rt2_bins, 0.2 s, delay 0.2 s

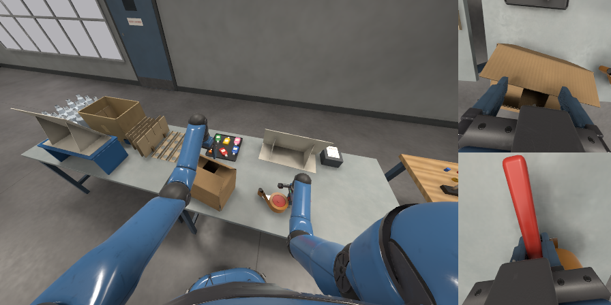R 461 -443 34, 0 -1 -100, -96 27 0, 26. L 684 20 299, 8 -5 -100, -52 -86 0, 94. Base. Head -9 47. Camera 111 -14 911, 67 -11 -73, -16 -99 0

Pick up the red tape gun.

0 128 128 146 128 128 128 255 128 128 128 128 128 128 0 128 128 128 128 128
